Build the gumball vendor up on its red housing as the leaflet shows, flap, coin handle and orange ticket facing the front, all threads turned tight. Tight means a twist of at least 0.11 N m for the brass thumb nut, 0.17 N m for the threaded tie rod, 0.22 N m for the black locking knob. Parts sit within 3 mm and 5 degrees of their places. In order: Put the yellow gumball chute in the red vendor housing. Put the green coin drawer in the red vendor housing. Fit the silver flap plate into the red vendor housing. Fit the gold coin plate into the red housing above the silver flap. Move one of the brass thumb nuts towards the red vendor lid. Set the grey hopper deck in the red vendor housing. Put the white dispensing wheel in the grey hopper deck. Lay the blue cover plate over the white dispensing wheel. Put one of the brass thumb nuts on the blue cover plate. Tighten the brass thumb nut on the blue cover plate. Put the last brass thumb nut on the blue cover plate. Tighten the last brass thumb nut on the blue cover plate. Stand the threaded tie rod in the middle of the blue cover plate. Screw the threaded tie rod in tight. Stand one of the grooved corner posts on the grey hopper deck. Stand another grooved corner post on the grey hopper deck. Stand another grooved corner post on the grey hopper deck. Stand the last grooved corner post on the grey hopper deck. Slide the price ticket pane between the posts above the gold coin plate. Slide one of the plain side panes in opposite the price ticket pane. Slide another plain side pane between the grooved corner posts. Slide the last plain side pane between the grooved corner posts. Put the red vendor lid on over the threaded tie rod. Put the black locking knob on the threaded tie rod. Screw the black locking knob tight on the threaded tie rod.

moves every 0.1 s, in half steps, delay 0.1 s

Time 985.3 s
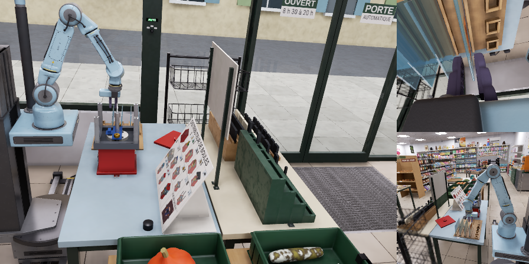C525 R404682681498600499402498483015e359565672

R497538500
R497528500
R496516498
R496508498
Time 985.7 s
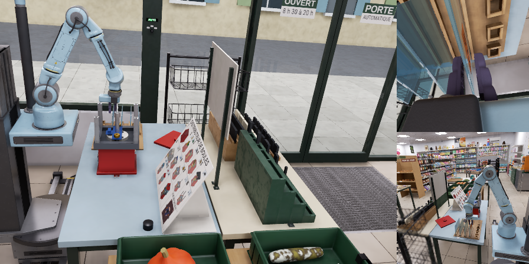C525 R404688681497600498402497483015e364567674

hold
hold
R500500500500500500484
hold
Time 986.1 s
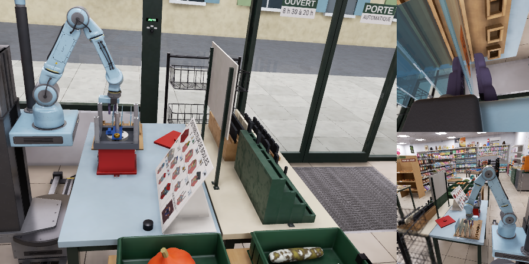C525 R403689680497600498402497483015e365567674

hold
hold
hold
hold
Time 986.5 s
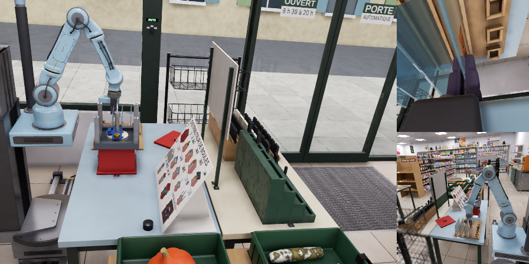C525 R403689680497600498402496483003e365567674

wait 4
R502482499
R502460499
R500434500
R500416500
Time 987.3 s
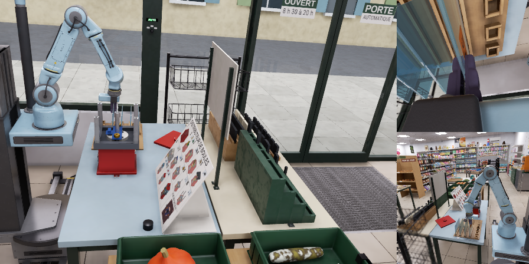C525 R403684680497600498402497483003e358564672

R503400497
R506398492
R513398481
R519404467500498500500
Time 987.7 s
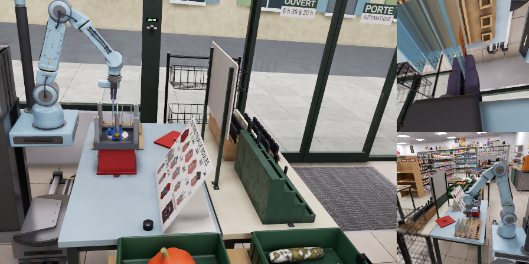C525 R404665679497600498402497483003e345560668

R532424446
R542442429
R545454418500500500500
R542460411
